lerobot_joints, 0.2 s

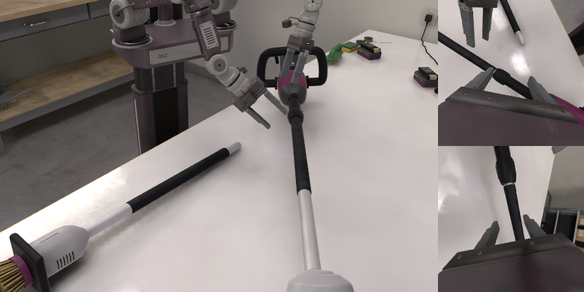R joints -19 58 97 126 30 -67, 557 98 1032, 46 59 -66, 35 57 75, 64. L joints 22 36 102 29 48 27, 446 242 1103, 9 -35 -93, -93 31 -21, 91. Torso joints 833. Camera 1490 -708 1704, -71 45 -54, 53 85 1
{"right_j1.pos": -19.3, "right_j2.pos": 58.4, "right_j3.pos": 96.8, "right_j4.pos": 126.1, "right_j5.pos": 30.0, "right_j6.pos": -67.3, "right_grip.pos": 58, "left_j1.pos": 21.8, "left_j2.pos": 35.6, "left_j3.pos": 102.5, "left_j4.pos": 28.6, "left_j5.pos": 48.0, "left_j6.pos": 27.4, "left_grip.pos": 83, "t1.pos": 832.5}

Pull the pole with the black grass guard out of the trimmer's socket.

{"right_j1.pos": -24.3, "right_j2.pos": 62.0, "right_j3.pos": 93.9, "right_j4.pos": 145.2, "right_j5.pos": 29.0, "right_j6.pos": -79.8, "right_grip.pos": 58, "left_j1.pos": 24.5, "left_j2.pos": 38.3, "left_j3.pos": 104.6, "left_j4.pos": 37.4, "left_j5.pos": 44.2, "left_j6.pos": 31.4, "left_grip.pos": 83, "t1.pos": 832.5}
